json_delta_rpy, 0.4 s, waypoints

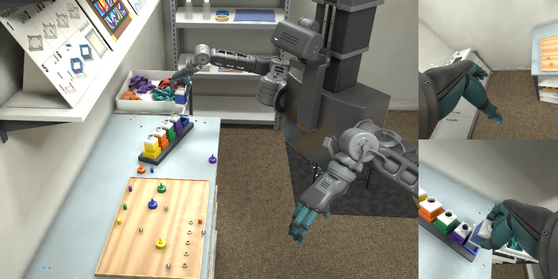R 158 -729 213, 1 0 -100, 63 -78 0, 41, tips 15 18 124, 24 74 125, 6 74 125, -11 43 55. L 451 339 378, 1 0 -100, -100 0 -1, 96, tips 15 12 123, 21 -106 124, 4 -106 125, -13 -107 122. Base. Camera 1088 811 1103, -49 -69 -54, -81 58 0

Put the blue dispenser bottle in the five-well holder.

{"right": {"position": {"x": -11.0, "y": -23.7, "z": -63.0}, "rotation": {"roll": -0.3, "pitch": 0.1, "yaw": -7.7}, "grip": 0.27, "thumb": {"thumb_x": 0.9, "thumb_y": 11.3, "thumb_z": -1.5}, "index": {"index_x": -1.0, "index_y": -5.0, "index_z": -0.8}, "middle": {"middle_x": -0.4, "middle_y": -5.6, "middle_z": -2.0}, "ring": {"ring_x": 0.5, "ring_y": -0.5, "ring_z": 0.4}}, "left": {"position": {"x": 0.1, "y": 0.2, "z": -0.2}}, "base": {"forward": 0.1, "left": -0.2, "turn_left": 0.0}}
